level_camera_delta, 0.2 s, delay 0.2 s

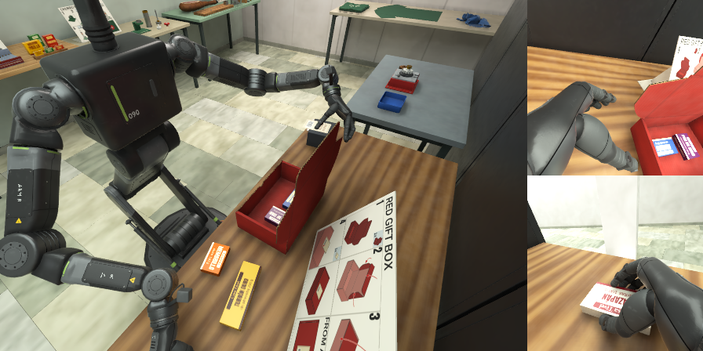R -165 690 46, 58 70 -41, -40 -20 -90, 50, tips 16 16 124, 21 78 125, 4 84 125, -12 82 122, -27 82 109. L 241 522 731, -44 61 -65, -87 -11 49, 96, tips 15 9 124, 21 -100 126, 4 -103 125, -12 -104 121, -28 -101 104. Base. Camera 712, -1 71 70, 100 1 0

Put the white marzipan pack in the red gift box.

R503474505500497501484t501533491i500479496m501483497r500494499l500498500 L500500500500500500499t500501500i500497499m500500500r500500500l500499500 B500500500
